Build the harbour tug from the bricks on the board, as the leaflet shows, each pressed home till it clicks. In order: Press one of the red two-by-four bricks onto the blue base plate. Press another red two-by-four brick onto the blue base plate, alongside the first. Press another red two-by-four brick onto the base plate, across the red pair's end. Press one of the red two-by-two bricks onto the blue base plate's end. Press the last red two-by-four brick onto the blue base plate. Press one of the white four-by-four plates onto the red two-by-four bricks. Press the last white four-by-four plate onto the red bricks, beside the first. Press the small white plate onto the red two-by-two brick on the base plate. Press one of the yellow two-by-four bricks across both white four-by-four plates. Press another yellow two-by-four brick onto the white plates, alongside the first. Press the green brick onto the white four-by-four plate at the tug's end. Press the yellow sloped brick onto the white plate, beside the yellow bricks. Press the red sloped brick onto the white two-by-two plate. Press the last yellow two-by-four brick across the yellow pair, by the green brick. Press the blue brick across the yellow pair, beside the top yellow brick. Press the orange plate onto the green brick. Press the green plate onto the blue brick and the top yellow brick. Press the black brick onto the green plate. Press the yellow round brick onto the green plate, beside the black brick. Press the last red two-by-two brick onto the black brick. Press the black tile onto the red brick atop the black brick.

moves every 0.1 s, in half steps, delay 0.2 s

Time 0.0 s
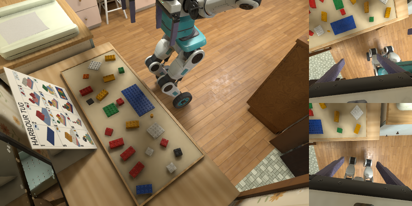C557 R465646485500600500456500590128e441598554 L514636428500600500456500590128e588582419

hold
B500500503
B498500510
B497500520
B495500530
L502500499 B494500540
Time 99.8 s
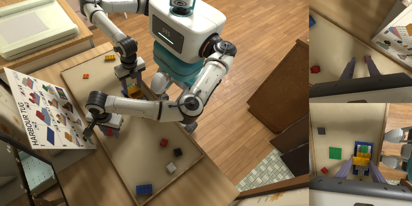C557 R478682381499600501583500555063e432609440 L456691325500600500403500524042e531630324

R515530487
R505526496
R498520501
R498512501
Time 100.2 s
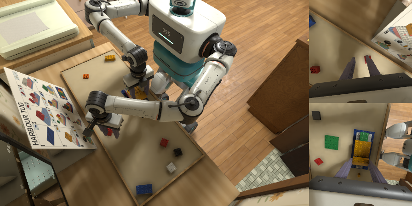C557 R486687375500600500582500558063e438612431 L456690325500600500403500524042e531630324

hold
R500502500
hold
hold
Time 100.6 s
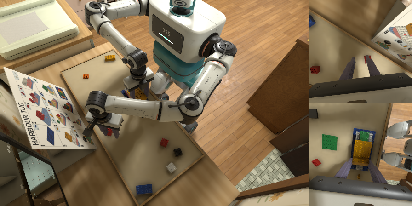C557 R486690375500600500582500558063e437614431 L456690325500600500403500524042e531630324

hold
R499502502
R499504502500498500500
R499506502
R500506500
hold
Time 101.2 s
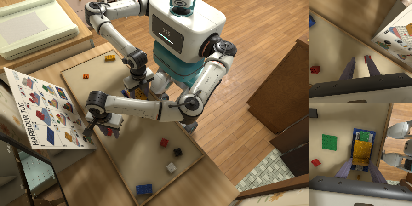C557 R486691375500600500581500558063e437614431 L456690325500600500403500524042e531630324

R501502498
R502500501
R501500504
R499502502
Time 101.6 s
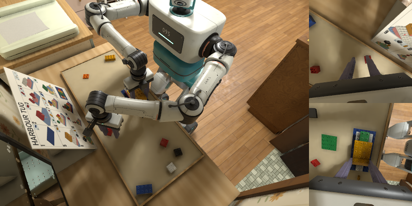C557 R486691375499600500581500558063e437614431 L456690325500600500403500524042e531630324

R496502499
hold
R498506499
R499516498
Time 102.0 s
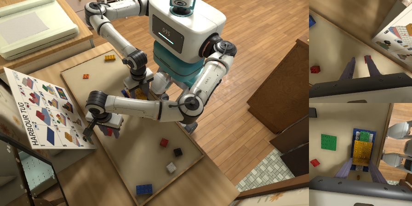C557 R486691375500600500581500559063e437614432 L456690325500600500403500524042e531630324

R499528498
R499530498
hold
R500514500
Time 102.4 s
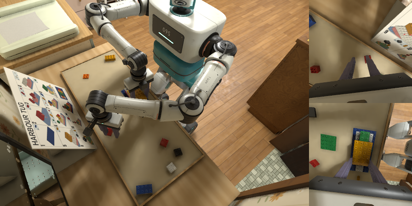C557 R486692375500600500581500558063e437615431 L456690325500600500403500524042e531630324

R500504500
R500500500
hold
hold
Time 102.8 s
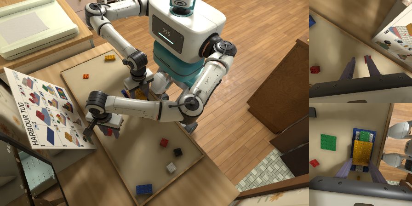C557 R486692375500600500581500558063e437615431 L456691325500600500403500524042e531630324

hold
R499500498500500500510 L490502509
L481504520
L476510530
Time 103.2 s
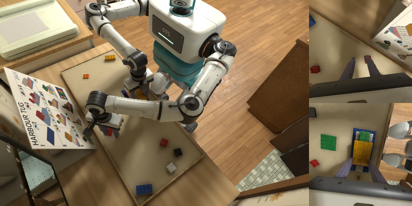C557 R486692375500600500581500559063e437615431 L456690325500600500403500524042e531630324

L474514533
L480516523
L488516514
L494514506
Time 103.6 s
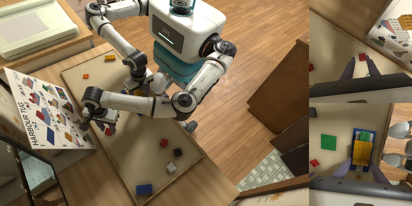C557 R486692375500600500581500558073e437615431 L451693331500600500403500524042e526630328

R501498502 L498508501
R500482500
R499464502
R489462518500492500500
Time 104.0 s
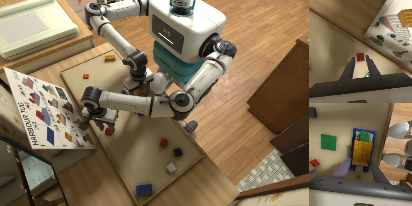C557 R486692375500600500581500559073e437615431 L450695332500600500403500524042e525632329

R476472537500482500500
R462484560500474500500
R450494578502468499469e450494578
R445498586502466499500
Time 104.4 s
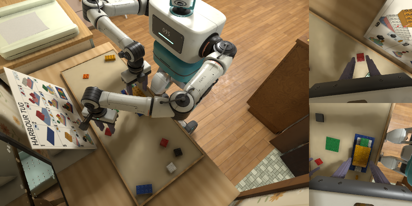C557 R482685381500600499575501566073e434611436 L450695332500600500403500524042e525632329

R445500588502466499500
R446502590502466499500
R446504590502464499500
R443506588502464499500
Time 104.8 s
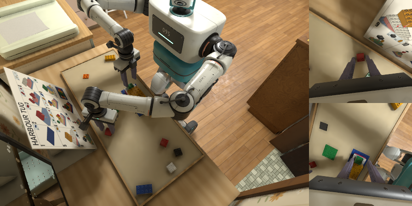C557 R470684399500600499556501583044e424611455 L450695332500600500403500524042e525632329

R443508588502466501500
R445510588502466501500e494514617
R445512588502464501500e504516618
R445514588502464501500e515522617
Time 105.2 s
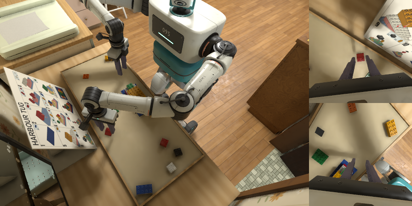C557 R456686421500600499529501596042e418616486 L450695332500600500403500524042e525632329

R445516588502466499500e526526620
R443514588502466499500
R445514588502466501500
R449516580502468501500
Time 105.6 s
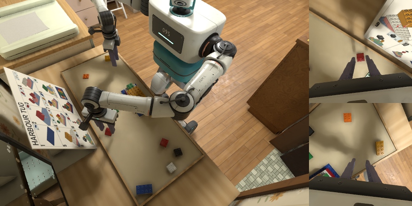C557 R444689440501600499503501600042e424622513 L450695332500600500403500524042e525632329

R456518570502470501500
R467522550501478502500
R480522529501488502500
R491516513502494501500
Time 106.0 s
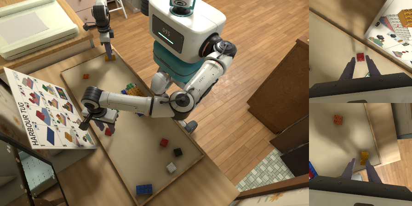C557 R435693455500600499482501598042e434626531 L450695332500600500403500524042e525632329

R497508505
hold
hold
hold
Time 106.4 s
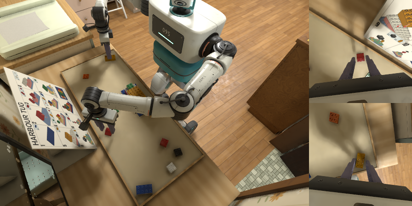C557 R433695457500600500479500598042e435627532 L450695332500600500403500524042e525632329

L500508500
L500516500
L500520500
L498520501
L498516501
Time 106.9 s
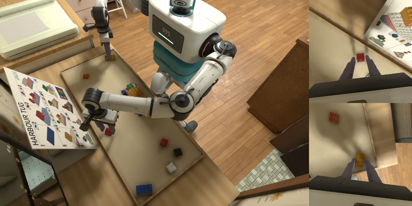C557 R433695457500600500479500598042e435627532 L450697332500600500403500524042e525633329

L500510500
hold
hold
L500502500500500500460
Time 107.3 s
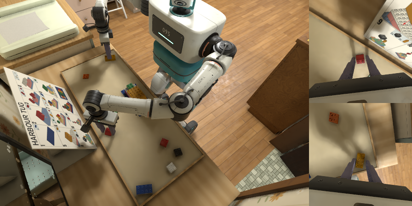C557 R433695457500600500479500598042e435627532 L450700333500600500403500524042e525634329

L500502500500500500460
L500500500500500500460
hold
hold
L500500500500500500469
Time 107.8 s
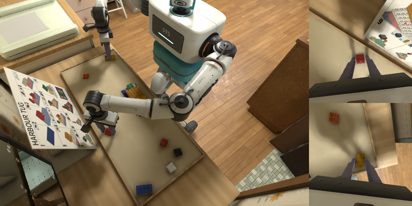C557 R433695457500600500479500598042e435627532 L450700333500600500403500524042e525634329

L500496500
L500480500
L502462501500498500500
L517456514500488500500
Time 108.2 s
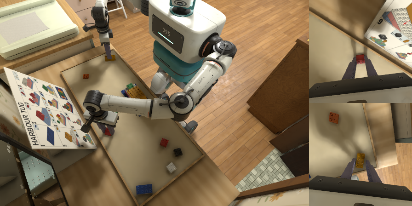C557 R433695457500600500479500598042e435627532 L450700333500600500403500524031e525633329

L533460527502476499500
L548468542502468499500
L557476550499464498500
L560480553499464498500
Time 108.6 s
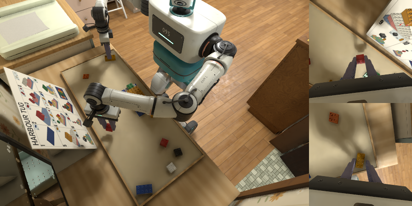C557 R433695457500600500479500598042e435627532 L455691337500600500401500511031e530630325

L561480555502464499500
L562480554504464499500
L562482554501464498500
L562484554501462498500
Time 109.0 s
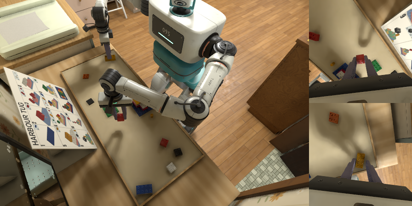C557 R433695457500600500479500598042e435627532 L466687347499600499401499487031e536630321

L562484554501462498500
L563488556501464498500
L560496553501466498500
L546514540502472499500
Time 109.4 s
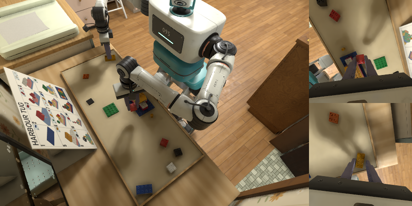C557 R433695457500600500479500598042e435627532 L481682360500600499410499457031e543629318

L529528527502482499500
L515532514501492498500
L504530505
L501522502
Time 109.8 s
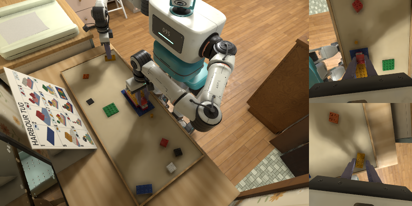C557 R433695457500600500479500598042e435627532 L490686368500600500419500442031e545631318

L498510499501500502500
L499504498
L500502500
L501502502
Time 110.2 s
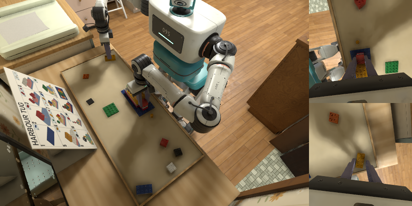C557 R433695457500600500479500598042e435627532 L490690368500600500419500441031e545633318

hold
hold
hold
R501508498 L497504503
R501516498 L495506504500498500500
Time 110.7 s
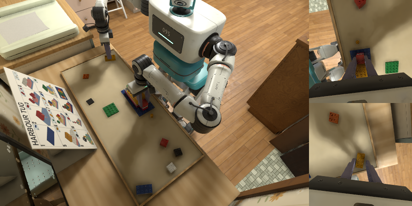C557 R433695457500600500479500598042e435627532 L490690368500600500419500441031e545633318

R502520499 L497506503
R500518500 L500506500
R500514500
R500510500500500500460 L502506499
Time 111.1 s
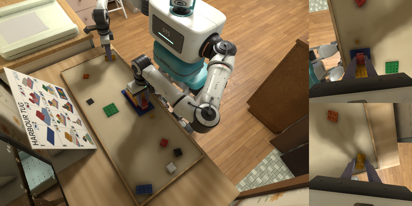C557 R434698457500600500479500598042e435627532 L490691369500600500419500441031e544633318

R500506500500500500460 L501502502
R500502500500500500460 L501500504
R500500500500500500466 L497500503
L496500499
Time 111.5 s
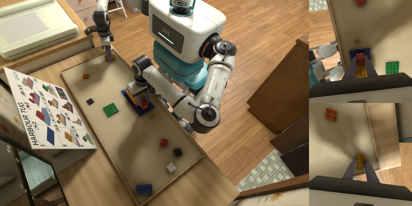C557 R434700457500600500479500598031e434628531 L490692369500600500420500441031e545634318

L498502499
L501504498
L502512499
L502520499
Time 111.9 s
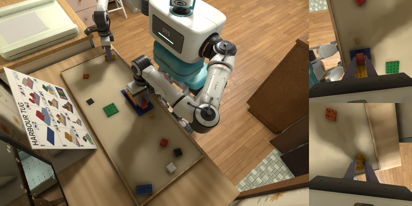C557 R434700457500600500479500598031e434628531 L490692369500600500419500441031e545634318

L502522499
hold
L502510499
L502502499
hold
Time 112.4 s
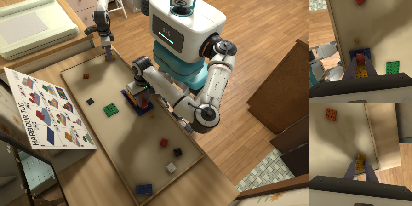C557 R434700457500600500479500598031e434628531 L490693369499600500419500441031e545634318

L502500499
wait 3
L502500499499500498510
hold
hold
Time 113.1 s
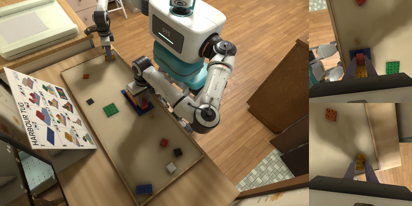C557 R434700457500600500479500598031e434628531 L490693369500600500419500441031e545634318

hold
hold
hold
hold
hold
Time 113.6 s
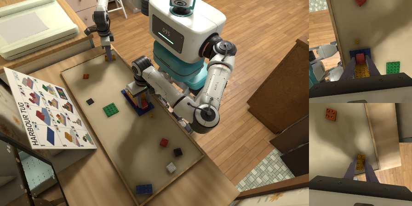C557 R434700457500600500479500598031e434628531 L490693369500600500419500441041e544634318

R500496500
R500480500
R501462496
R513458479500496500500
R525464459500492500500 L500498500
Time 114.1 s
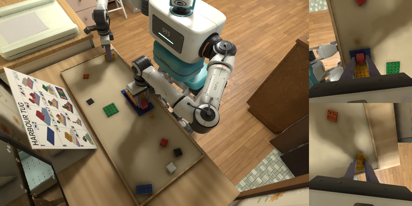C557 R434697457500600500479500598031e435628532 L490693369500600500419500441041e544634318

R539472436500488500500e453476429 L499482498
R550478418499484498500e446468404 L499464496e503474495
R554480410499484498500 L501462481500504500500
R556482410498484499500 L502470458500508500500
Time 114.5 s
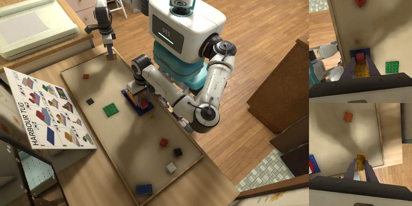C557 R440690446499600500472499596031e428624522 L490690369500600500419500441041e544634318

R556482410498484501500 L504482430502512499500
R556482410500484500500 L503494407500514500533
R556482408499484498500e494472378 L505502398500514500500
R556484410498484499500 L506504396500514500500
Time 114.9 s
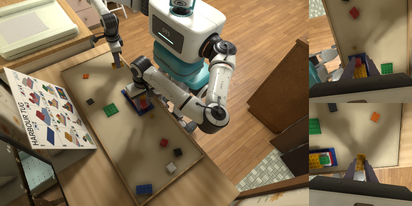C557 R453686426499600501461499592031e419618496 L491684357501600500415501447041e550629316

R556486410498484499500 L506506396498516501500
R556490410498484499500 L504510396498516501500
R552494411498486501500 L504512396500516500500
R548498418498486501500 L506510396500516500500
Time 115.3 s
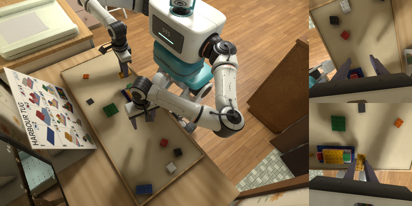C557 R465682406500600501450499586031e419613469 L492685334500600501410501457074e562630313

R539504436498488499500 L506508396498516501500
R526510456498492499500 L504510396498516501500
R512512478 L504510396498516501500
R504512493 L504510396498516501500
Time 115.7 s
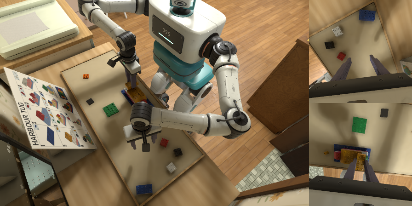C557 R475683389500600500441500581031e427613447 L493688308501600501405501469074e567631313

R500510500 L504508396496514501500
R498508501 L502510397496514501500
R498506501 L502512403498514501500
L502514416498514501500
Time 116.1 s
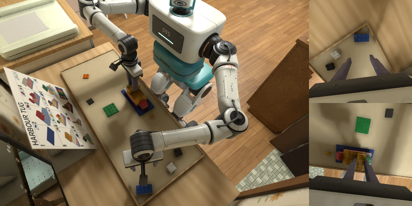C557 R476685389500600500441500581031e427614446 L494690288500600501402501479074e565631313

R500502500 L500518439498510501500
L501522462496506501500
L499516484
L497508497498502499500
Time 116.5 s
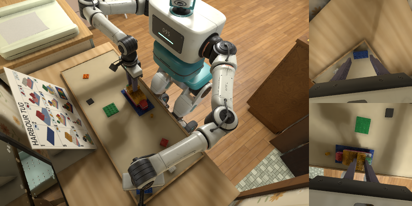C557 R476686388500600500441500581031e427615446 L495693272500600502401500487074e557631314

hold
hold
hold
R500502500 L498508501
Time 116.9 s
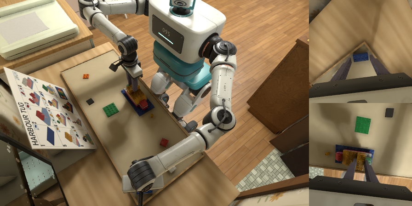C557 R476686388500600500441500581031e427615446 L495695271501600500401501489074e556632314

R499504498 L496516501
R499506498 L498520501500502500500
R500506500 L500518500
R500504500 L500514500
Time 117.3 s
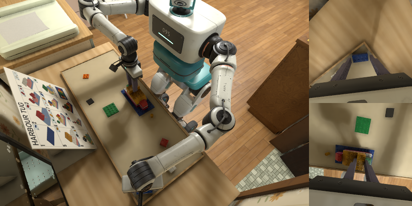C557 R476686388500600500441500581031e427615446 L495697271501600500401501489074e556632314

R499502498 L500510500500500500460
R502502499 L500506500500500500460
R504502501 L500502500500500500460
R502502501
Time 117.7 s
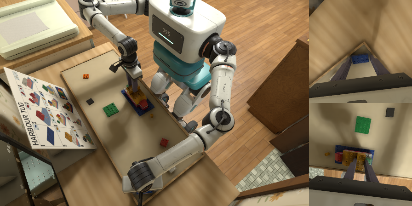C557 R476686388500600500441500581031e427616445 L495700271501600500401501489074e556634315

R499502504 L500500500500500500460
R499504502 L500500500500500500490
R498506501 L500500500500500500490
R499518498e503500495 L500500500500500500490
